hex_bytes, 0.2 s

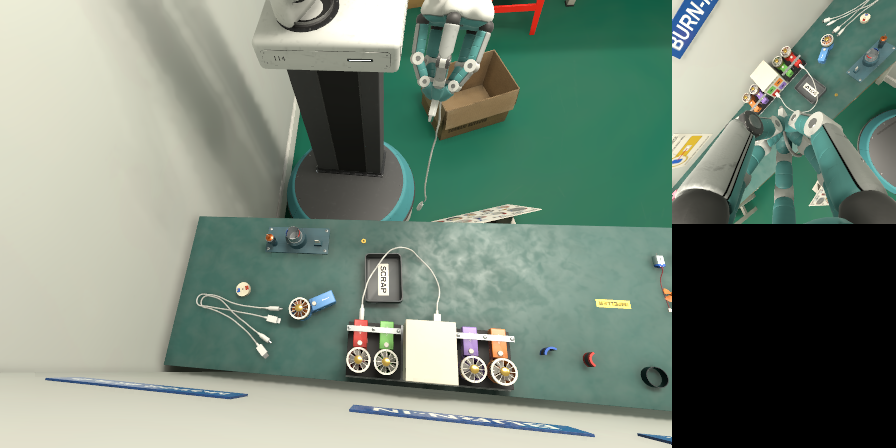R 103 444 399, -23 70 -68, 23 72 66, 2, tips 0 -8 145, 8 -2 146, 6 7 147, -6 8 146, -8 -2 146. Base. Camera 1681, -12 92 38, 99 13 0

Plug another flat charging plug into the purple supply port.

800800800800800800FFF800800800800800800800800800800800800800800800800800800
